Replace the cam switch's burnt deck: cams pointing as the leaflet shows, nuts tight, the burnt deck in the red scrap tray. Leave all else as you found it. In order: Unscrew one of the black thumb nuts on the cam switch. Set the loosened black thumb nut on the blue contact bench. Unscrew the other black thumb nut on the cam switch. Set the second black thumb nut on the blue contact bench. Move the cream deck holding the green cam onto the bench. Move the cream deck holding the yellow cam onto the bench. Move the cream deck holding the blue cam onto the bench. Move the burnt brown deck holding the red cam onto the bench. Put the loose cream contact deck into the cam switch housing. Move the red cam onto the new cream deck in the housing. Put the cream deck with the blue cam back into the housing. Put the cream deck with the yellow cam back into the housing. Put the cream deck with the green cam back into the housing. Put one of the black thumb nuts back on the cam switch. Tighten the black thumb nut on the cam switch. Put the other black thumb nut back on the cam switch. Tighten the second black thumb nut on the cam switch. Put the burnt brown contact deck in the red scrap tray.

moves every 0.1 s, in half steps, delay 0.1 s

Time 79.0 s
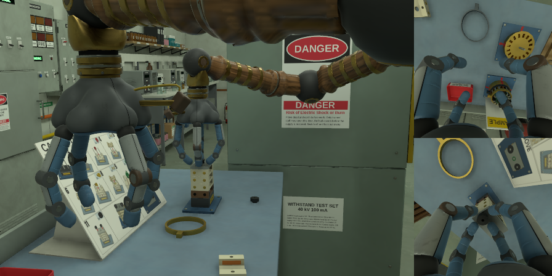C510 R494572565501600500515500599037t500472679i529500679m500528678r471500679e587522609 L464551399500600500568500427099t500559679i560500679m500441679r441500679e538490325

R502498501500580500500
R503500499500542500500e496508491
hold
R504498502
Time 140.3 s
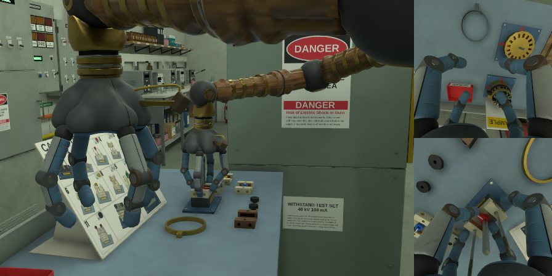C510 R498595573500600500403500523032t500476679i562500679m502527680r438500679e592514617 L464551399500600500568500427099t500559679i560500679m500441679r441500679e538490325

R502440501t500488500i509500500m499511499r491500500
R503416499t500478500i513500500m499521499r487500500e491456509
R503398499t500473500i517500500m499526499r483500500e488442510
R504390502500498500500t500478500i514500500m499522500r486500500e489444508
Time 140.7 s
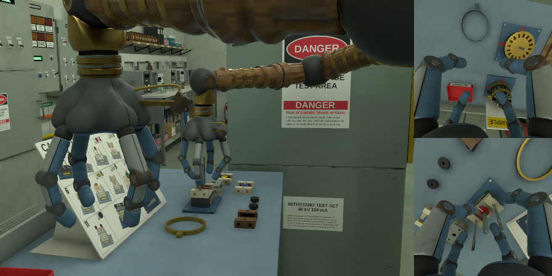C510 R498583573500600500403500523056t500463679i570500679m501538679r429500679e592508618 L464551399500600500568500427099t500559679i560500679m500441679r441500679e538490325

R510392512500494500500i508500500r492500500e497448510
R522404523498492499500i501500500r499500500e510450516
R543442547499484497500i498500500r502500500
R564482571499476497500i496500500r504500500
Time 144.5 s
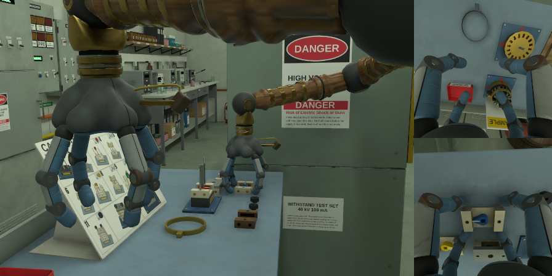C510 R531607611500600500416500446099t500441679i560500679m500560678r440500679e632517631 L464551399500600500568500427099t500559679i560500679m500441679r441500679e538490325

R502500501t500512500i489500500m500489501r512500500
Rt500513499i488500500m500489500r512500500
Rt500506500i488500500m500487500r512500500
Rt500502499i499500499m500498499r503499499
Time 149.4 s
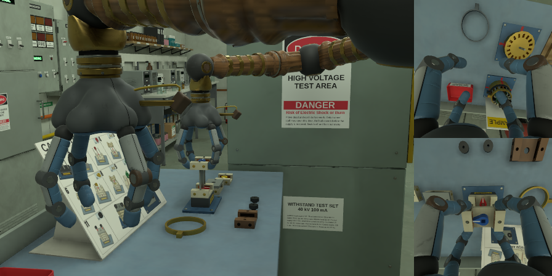C510 R496576574500600500417500445075t500453679i548499678m499547678r451500678e590501619 L464551399500600500568500427099t500559679i560500679m500441679r441500679e538490325

R503522499e496510494
R502534501e495512493
R504546502e496522491
R504550502e497526492
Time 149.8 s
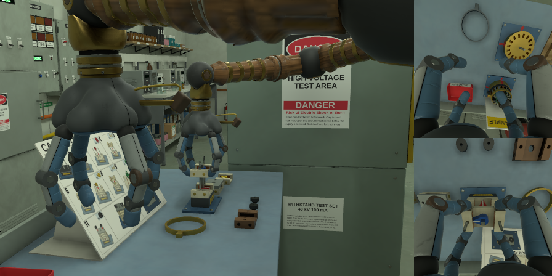C510 R496583574500600500417500445075t500453679i548499678m499547678r451500678e590503618 L464551399500600500568500427099t500559679i560500679m500441679r441500679e538490325

R503544499
R504532500
R504516502
hold
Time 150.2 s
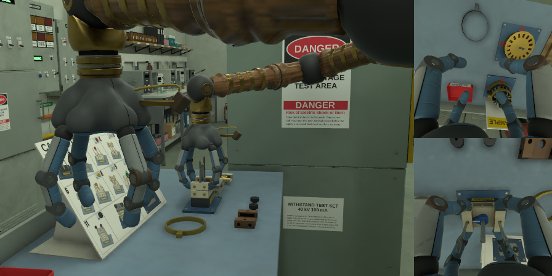C510 R496592574500600500417500445075t500453679i548499678m499547678r451500678e590508617 L464551399500600500568500427099t500559679i560500679m500441679r441500679e538490325

hold
hold
R502502501500502500500t499507498i492503498m504493498r511496497
Rt500503499i497501499m502497499r504498499
R502502501500502500500t500499500i501500500m500501500r499500500
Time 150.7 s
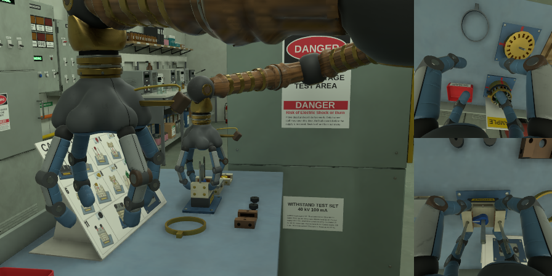C510 R496592574500600500416500445075t500453679i548499678m499547678r451500678e590508617 L464551399500600500568500427099t500559679i560500679m500441679r441500679e538490325

R502500501t500499500m500501500
R504488502t500498500i502501500m500502500r498499500
R504472502t500498500i502501500m500503500r498499500
R503444499t500493500i506501500m501506500r494499500
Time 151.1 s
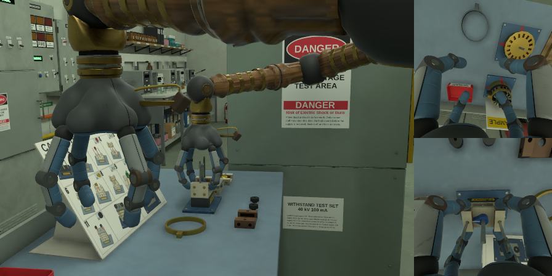C510 R496591574500600501416500446079t500451679i550498678m499549678r449501679e590508617 L464551399500600500568500427099t500559679i560500679m500441679r441500679e538490325

R503418499t500489500i510501500m501510500r490499500e495460506
R504400502t500492500i508501500m501508500r493499500e492448507
R504394505498498499500e494444508
R509400518e502450510
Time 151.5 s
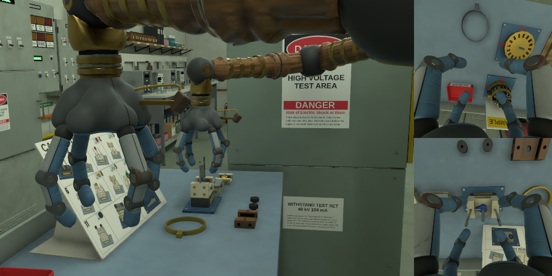C510 R496575574500600501416500446098t500441679i558500678m500558679r441500679e590500619 L464551399500600500568500427099t500559679i560500679m500441679r441500679e538490325

R513414540e512454515
R522450572e531472523
R529486596e543492526
R533504607e553504527
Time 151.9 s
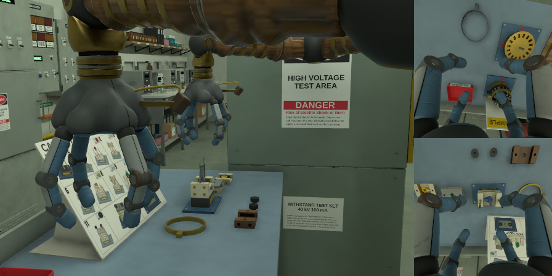C510 R498558582500600500416500445100t500440679i560500678m500560679r440500679e595491624 L464552399500600500568500427099t500559679i560500679m500441679r441500679e538490325

R534510605e551510524
R532514604e544504520
R532522604e543508517
R531530601e540514514
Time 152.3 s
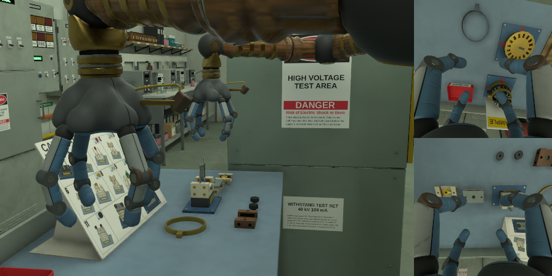C510 R505560605500600499416500445100t500440679i560500678m500560679r440500679e607491630 L464551399500600500568500427099t500559679i560500679m500441679r441500679e538490325

R533540598e533518510
R529552592e526522507
R527562584
R524576571
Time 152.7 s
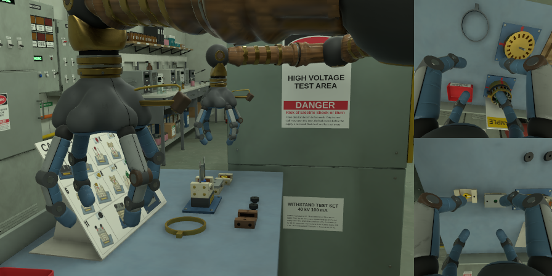C510 R511569627500600499416500445100t500440679i560500678m500560679r440500679e616495632 L464551399500600500568500427099t500559679i560500679m500441679r441500679e538490325

R518586557
R513590536e498542490
R508584520e495540488
R504560509e494530490
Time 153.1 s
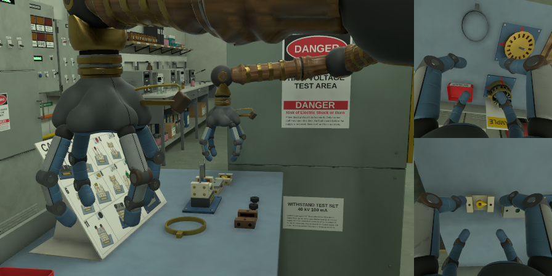C510 R515587639501600499416500445100t500440679i560500678m500560679r440500679e618504632 L464551399500600500568500427099t500559679i560500679m500441679r441500679e538490325

R504536502
R502514501
hold
hold
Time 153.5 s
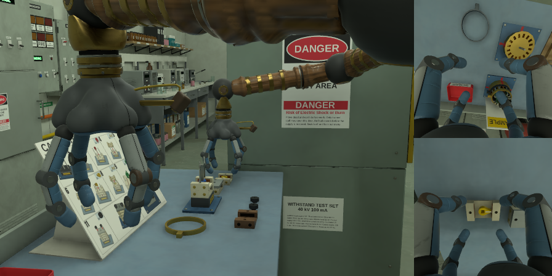C510 R515597641500600500416500445100t500440679i560500678m500560679r440500679e618509630 L464551399500600500568500427099t500559679i560500679m500441679r441500679e538490325

hold
R501510498
R501520498
R503532499
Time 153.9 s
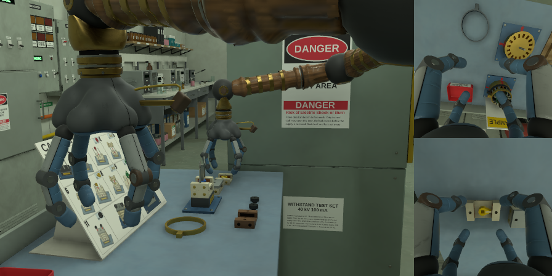C510 R515597641500600500416500445100t500440679i560500678m500560679r440500679e618509630 L464551399500600500568500427099t500559679i560500679m500441679r441500679e538490325

R502538501
R502534501
R503524499
hold
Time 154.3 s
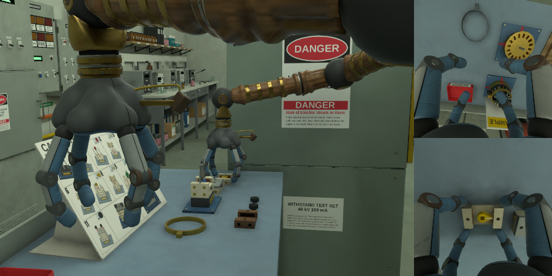C510 R515605641500600500416500445100t500440679i560500678m500560679r440500679e617514629 L464551399500600500568500427099t500559679i560500679m500441679r441500679e538490325

R504502502
hold
hold
Rt500503500i498500500m500498500r502500500
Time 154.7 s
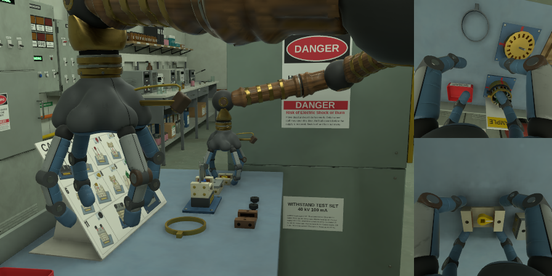C510 R515607641500600500416500445100t500440679i560500678m500560679r440500679e617514628 L464551399500600500568500427099t500559679i560500679m500441679r441500679e538490325

Rt500508500i492500500m500492500r508500500
Rt500512500i489500500m500488500r512500500
Rt500512500i489500500m500489500r511500500
Rt500506500i489500500m500489500r511500500
Rt500501500i499500500m500498500r502500500
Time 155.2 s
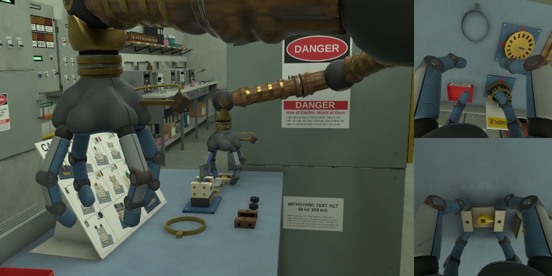C510 R515607641500600500416500445079t500451679i551500678m500550679r449500679e617514628 L464551399500600500568500427099t500559679i560500679m500441679r441500679e538490325

Rt500505498i495501498m500493498r508499498
Rt500510496i489501496m501488495r513499495
R503498499t500511496i486501496m501486495r515499495
R501486498e493488501
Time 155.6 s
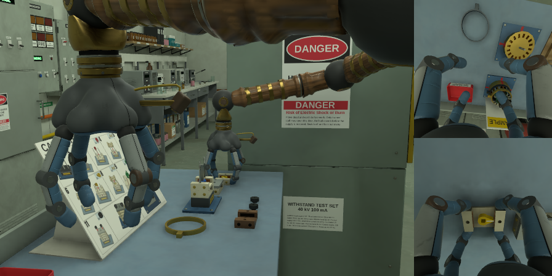C510 R515607641500600500416500445075t500453678i549499678m499547678r451501678e617514628 L464551399500600500568500427099t500559679i560500679m500441679r441500679e538490325

R502472501r513497496
R502452501i488502496
R502434496r514496496
R501414494e499458511
